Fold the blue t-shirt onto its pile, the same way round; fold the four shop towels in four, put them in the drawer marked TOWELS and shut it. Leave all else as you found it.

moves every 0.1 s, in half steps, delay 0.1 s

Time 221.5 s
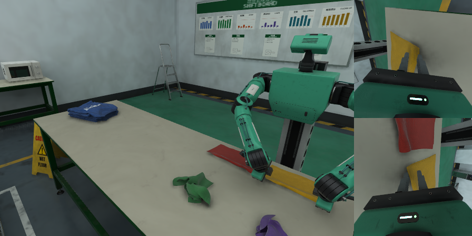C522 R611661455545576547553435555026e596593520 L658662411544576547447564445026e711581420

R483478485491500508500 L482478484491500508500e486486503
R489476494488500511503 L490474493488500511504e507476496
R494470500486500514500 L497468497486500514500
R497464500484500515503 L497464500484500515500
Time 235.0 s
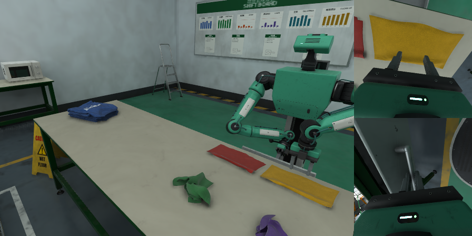C522 R669702538452573451551568552012e606656587 L648650447500600500572500431060e729552433

Re522536584
R504498504e528534584
Re532532583
Re538530583
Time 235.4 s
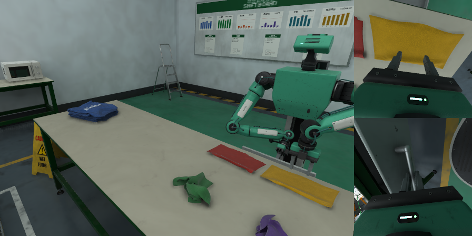C522 R669702538452573451551568552012e612663605 L648650447500600500572500431060e729552433

Re543528580
Re548524579
Re553520576
R504498502e558518575
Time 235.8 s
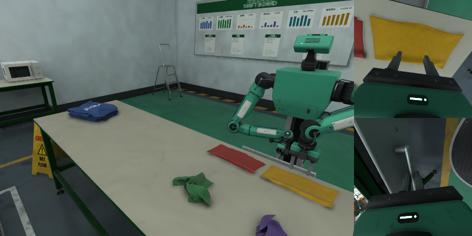C522 R669702538452573451551568552012e622668621 L648650447500600500572500431060e729552433

Re562516571
R504498502500498500500e566512569
Re572508567
Re575504564
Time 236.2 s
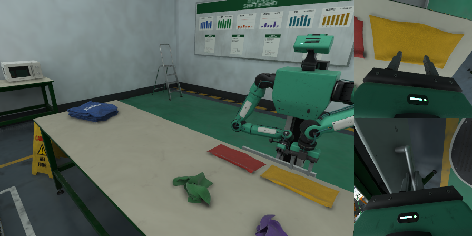C522 R669702538452573451551568552012e636671636 L648650447500600500572500431060e729552433

Re578502558
R508498506e561500544
R513498510e535498525
R518498516
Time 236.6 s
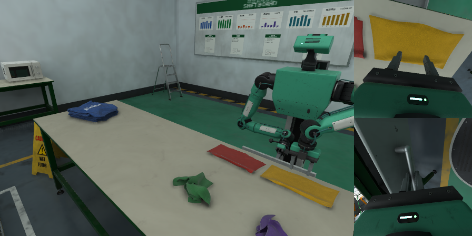C522 R669702538452573451551569552012e648671645 L648650447500600500572500431060e729552433

R522498520
R526498525
R528498526
R528498526
